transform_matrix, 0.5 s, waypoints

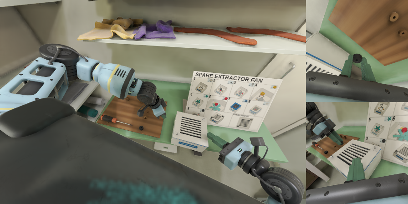R 389 -119 989, 55 75 -37, 80 -60 0, 0. L 445 119 940, 27 -32 -91, 75 66 -1, 22. Base. Camera 114 34 1419, 61 27 -74, 41 -91 0
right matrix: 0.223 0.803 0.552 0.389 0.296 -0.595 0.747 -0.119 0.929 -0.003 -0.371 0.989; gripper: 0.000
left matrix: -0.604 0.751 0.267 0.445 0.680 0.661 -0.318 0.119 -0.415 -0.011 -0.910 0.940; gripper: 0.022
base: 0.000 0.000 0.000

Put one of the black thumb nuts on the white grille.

right matrix: 0.225 0.803 0.552 0.389 0.297 -0.596 0.746 -0.119 0.928 -0.004 -0.372 0.988
left matrix: -0.604 0.751 0.267 0.476 0.681 0.660 -0.316 -0.006 -0.414 -0.009 -0.910 1.004; gripper: 0.000
